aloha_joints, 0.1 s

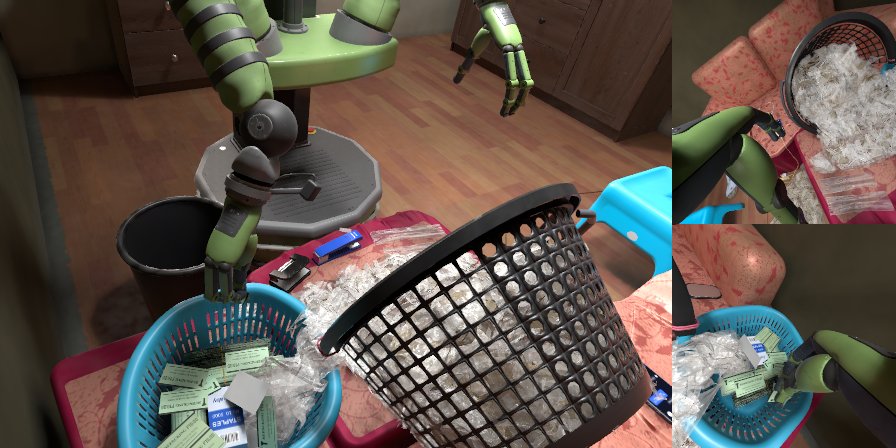R joints 24 51 15 84 95 -49 -77, 723 -450 599, -5 7 -100, 50 -86 -8, 0, tips 11 37 146, 20 46 141, 6 48 141. L joints -31 27 -12 113 -69 25 76, 617 80 795, 0 0 -100, -100 0 0, 118, tips 15 27 141, 23 -110 144, 6 -110 144. Torso joints 255. Camera 1186 -609 1150, -63 43 -64, 50 86 10
[-0.543, 0.471, -0.202, 1.980, -1.209, 0.441, 1.329, 1.00, 0.015, 0.027, 0.141, 0.023, -0.110, 0.144, 0.006, -0.110, 0.144, 0.412, 0.882, 0.257, 1.465, 1.653, -0.856, -1.341, 0.00, 0.011, 0.037, 0.146, 0.020, 0.046, 0.141, 0.006, 0.048, 0.141, 0.255]

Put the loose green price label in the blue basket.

[-0.543, 0.471, -0.202, 1.980, -1.209, 0.441, 1.328, 1.00, 0.015, 0.027, 0.141, 0.023, -0.110, 0.144, 0.006, -0.110, 0.144, 0.517, 0.912, 0.295, 1.352, 1.663, -0.706, -1.650, 0.00, 0.018, 0.072, 0.138, 0.019, 0.031, 0.133, 0.006, 0.041, 0.138, 0.255]
